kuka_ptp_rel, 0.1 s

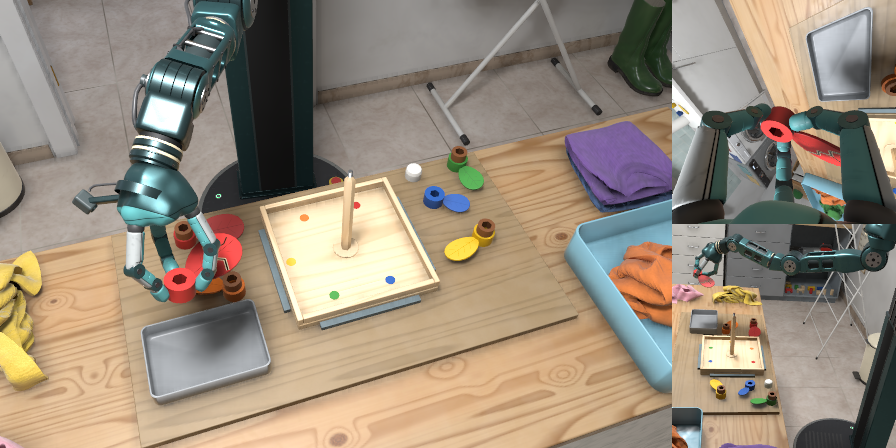R joints 16 67 38 -13 -42 -142, 808 -201 280, 50 6 -86, -66 67 -34, 31, tips 0 -27 152, 14 8 137, -25 14 154. Torso joints 709. Camera 1278 -95 966, -61 13 -78, 18 98 3

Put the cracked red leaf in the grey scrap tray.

PTP_REL {A1 -0.05, A2 -0.08, A3 -0.05, A4 -0.09, A5 0.12, A6 0.11}
GRIP(15.7)
SET_torso({t1 -8.9})
